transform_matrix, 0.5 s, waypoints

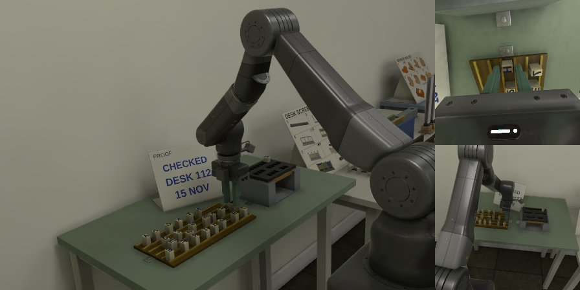R 633 -133 43, 0 0 -100, -100 1 0, 27. Base. Camera -202 784 609, 66 -69 -30, -73 -68 -6
matrix: -0.011 -1.000 -0.001 0.633 -1.000 0.010 0.003 -0.133 -0.003 0.001 -1.000 0.043; gripper: 0.027
base: 0.000 0.000 0.000

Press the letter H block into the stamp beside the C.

matrix: -0.001 -1.000 -0.004 0.633 -1.000 0.001 0.005 -0.134 -0.005 0.004 -1.000 0.037; gripper: 0.000
